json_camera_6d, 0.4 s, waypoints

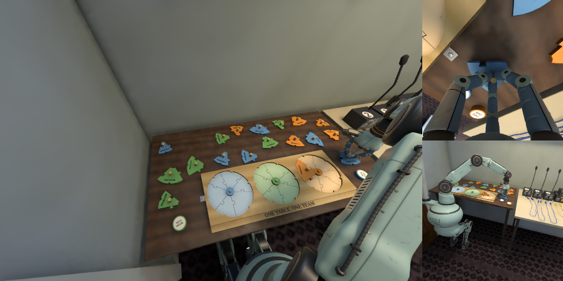R 659 68 669, 0 65 76, 84 -42 36, 7, tips 0 -9 146, 11 6 146, -11 6 146. Base. Head -13 50. Camera 1367, 0 -65 -76
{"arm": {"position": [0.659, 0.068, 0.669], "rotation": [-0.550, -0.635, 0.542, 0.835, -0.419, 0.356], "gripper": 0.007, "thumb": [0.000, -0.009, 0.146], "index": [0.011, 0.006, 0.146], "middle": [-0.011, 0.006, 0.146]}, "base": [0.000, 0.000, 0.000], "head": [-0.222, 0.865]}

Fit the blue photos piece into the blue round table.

{"arm": {"position": [0.653, 0.042, 0.636], "rotation": [-0.579, -0.620, 0.529, 0.816, -0.442, 0.373], "gripper": 0.000, "thumb": [0.000, 0.005, 0.137], "index": [-0.009, -0.005, 0.133], "middle": [0.009, -0.005, 0.133]}, "base": [0.000, 0.000, 0.000], "head": [-0.222, 0.865]}
